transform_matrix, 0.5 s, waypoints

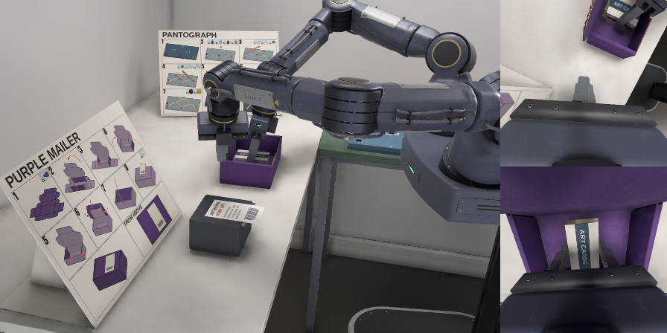R 557 -166 50, 17 -2 -98, -9 -100 0, 57. L 621 50 134, 5 -38 -92, -98 -19 3, 0. Base. Camera 495 1274 677, 4 -91 -42, -100 -7 4
right matrix: 0.981 -0.086 0.172 0.557 -0.084 -0.996 -0.015 -0.166 0.173 0.001 -0.985 0.050; gripper: 0.057
left matrix: 0.188 -0.981 0.051 0.621 -0.904 -0.193 -0.381 0.050 0.384 0.026 -0.923 0.134; gripper: 0.000
base: 0.000 0.000 0.000

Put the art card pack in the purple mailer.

right matrix: 0.981 -0.091 0.172 0.557 -0.090 -0.996 -0.016 -0.167 0.173 0.000 -0.985 0.041; gripper: 0.075
left matrix: -0.083 -0.996 -0.032 0.665 -0.922 0.089 -0.377 0.004 0.378 -0.002 -0.926 0.120; gripper: 0.001
